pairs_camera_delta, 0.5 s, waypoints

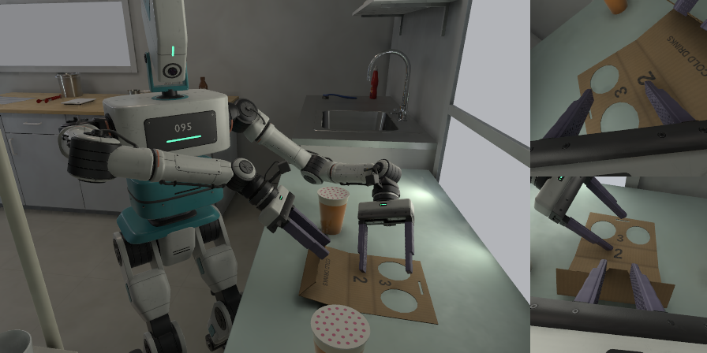R 135 164 839, 75 65 7, -22 36 -91, 43. L 283 214 843, -17 86 -47, -85 12 52, 94. Base. Camera 545, -1 -93 -37

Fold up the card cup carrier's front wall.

R: position x=+12 y=+48 z=+17 rotation rx=+0.4 ry=+0.1 rz=-0.2 grip=+15 | L: position x=+1 y=+10 z=+5 rotation rx=+0.9 ry=+0.5 rz=-1.0 grip=+1
